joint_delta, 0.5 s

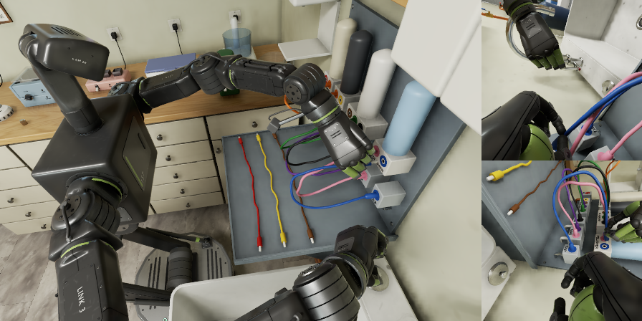R joints 104 70 -96 87 117 -45 -87, 596 -368 162, 71 -13 -69, 18 98 0, 7, tips 18 32 106, 18 63 108, 6 44 74, -10 40 66, -21 39 60. L joints 110 -13 -93 39 103 -54 -51, 627 -180 226, 62 8 -78, 0 100 10, 0, tips 17 -35 107, 19 -50 109, 6 -45 63, -10 -43 56, -22 -42 51. Torso joints 402. Base. Camera 363 -545 676, 2 70 -72, 99 -12 -9

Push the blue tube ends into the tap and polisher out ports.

R496500499501500504498501t500500500i500500499m500500500r500500500l500500500 L503502485506512509502500t503479487i504519485m500500500r500500500l500500500 T503 B500500500
